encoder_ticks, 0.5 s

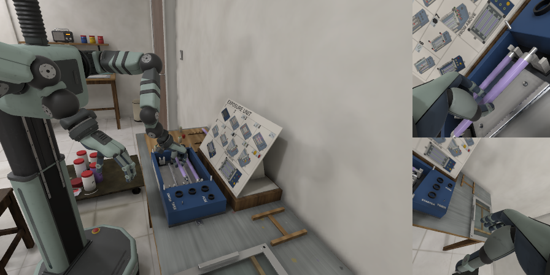R joints 139 56 37 134 51 24 -23, 443 -251 1058, 0 0 -100, 100 1 0, 81, tips 13 -8 104, 18 87 105, 3 87 105, -11 87 102. L joints 96 -1 40 91 62 26 38, 507 111 869, 1 0 -100, -85 -53 0, 5, tips 13 -26 104, 14 -49 105, 6 -38 53, -9 -36 47. Torso joints 836. Base. Camera 741 -670 1376, -14 90 -42, 98 17 4
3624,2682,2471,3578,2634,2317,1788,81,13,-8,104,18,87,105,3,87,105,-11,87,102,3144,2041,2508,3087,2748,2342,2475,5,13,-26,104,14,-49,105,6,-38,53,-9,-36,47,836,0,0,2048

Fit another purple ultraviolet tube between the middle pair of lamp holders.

3624,2681,2471,3578,2634,2317,1789,81,13,-8,104,18,87,105,3,88,105,-11,87,102,3142,2042,2506,3088,2744,2345,2472,0,14,-39,100,15,-37,101,6,-37,53,-9,-35,47,836,0,0,2048
